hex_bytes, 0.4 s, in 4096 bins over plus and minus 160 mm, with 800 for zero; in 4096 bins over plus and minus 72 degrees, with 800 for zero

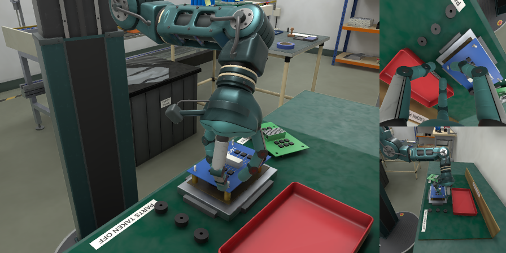R 67 325 452, 0 100 -1, 41 0 91, 36, tips 0 -26 152, 23 14 152, -23 13 152. Base. Camera 428, 0 46 89, 100 0 0

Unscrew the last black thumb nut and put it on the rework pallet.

73FBB68157F68049B2C03800800800800800800800800800800800800
